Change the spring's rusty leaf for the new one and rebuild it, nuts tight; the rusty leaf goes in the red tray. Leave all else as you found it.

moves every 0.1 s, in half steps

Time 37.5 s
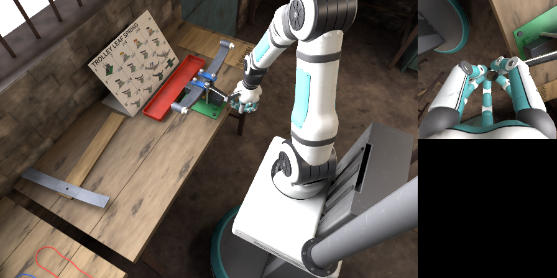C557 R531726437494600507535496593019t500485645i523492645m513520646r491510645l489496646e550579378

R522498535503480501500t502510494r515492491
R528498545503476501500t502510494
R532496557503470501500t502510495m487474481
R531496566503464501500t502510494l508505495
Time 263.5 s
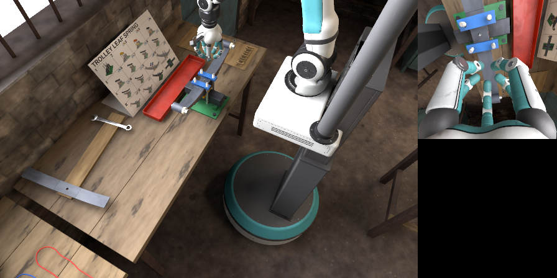C557 R495705490500600501511499599032t500476646i523493646m514519646r486520646l477493646e559575450

R459514398498558501500
R463534411498550501500
R470556432498540501500
R482560460498526501500
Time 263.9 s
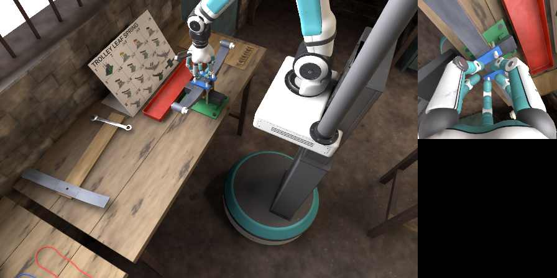C557 R487715472501600500545499590032t500476646i523493646m514519646r486520646l477493646e552576446

R495548485
R501528497499502503500
R504510501
hold
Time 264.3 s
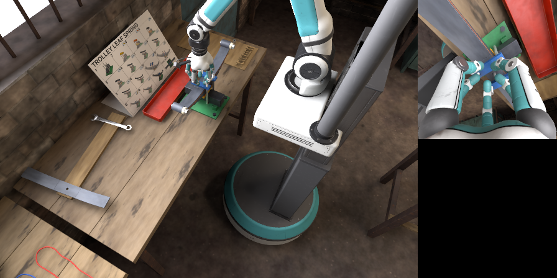C557 R487720471500600500547500588032t500476646i523493646m514519646r486520646l477493646e547579448

hold
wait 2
R503500503
hold
R503498503i501500500
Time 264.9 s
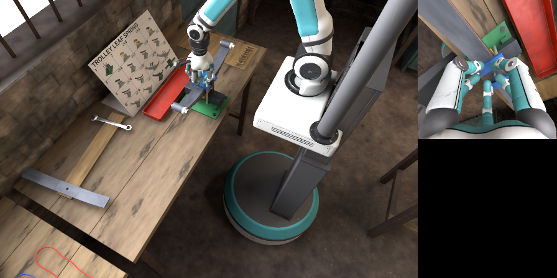C557 R487720471500600500547500588032t500476646i523492646m514519646r486520646l477492646e547579448

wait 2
Rt500499501i502500501m501501501r500501501l499500501
Rt500489504i514496505m507509504r494509504l489497504
Rt500467506i540488507m520527506r481527506l461488507
Rt500450503i572478495m529540502r469542502l428478495
Rt500447496i576477481m530542497r469541497l422476481
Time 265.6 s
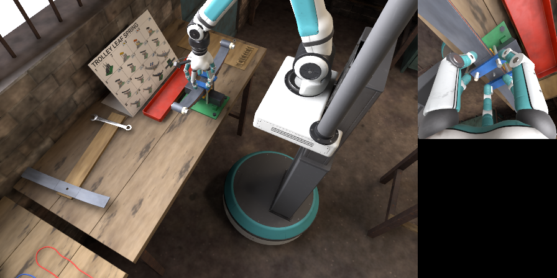C557 R487720471500600500547500588089t500446653i558481654m530542653r470542653l444482654e547579448

Rt500465494i554483477m523531494r477531494l445482477
Rt500482495m513520494
Ri511496491m506508497l490497492
Rl495499496
